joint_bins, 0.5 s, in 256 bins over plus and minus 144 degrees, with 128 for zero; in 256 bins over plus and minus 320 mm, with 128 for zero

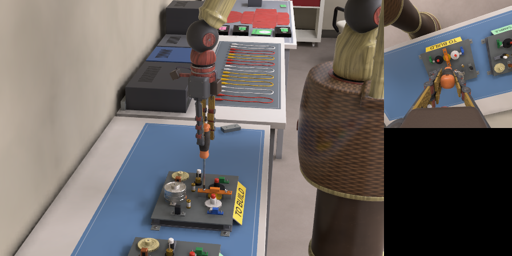R joints -43 21 29 100 0 31 -133, 409 356 218, -1 -2 -100, 6 100 -2, 31. Torso joints 434. Base. Camera -23 1661 847, 31 -86 -41, -94 -34 0

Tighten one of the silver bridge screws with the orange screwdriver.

128 127 129 128 129 127 183 39 128 128 128 128
